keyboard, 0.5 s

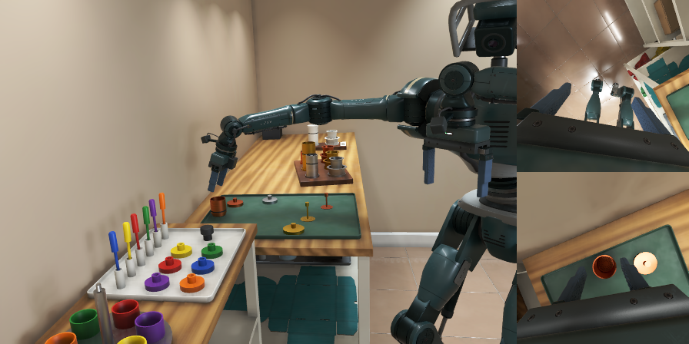R -170 427 1464, -33 94 10, 32 1 95, 62. L 376 285 877, 0 100 0, -53 0 85, 110. Base. Camera 536, -2 26 97, 100 7 0

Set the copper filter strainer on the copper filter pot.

R> d2 f17 s2 z6
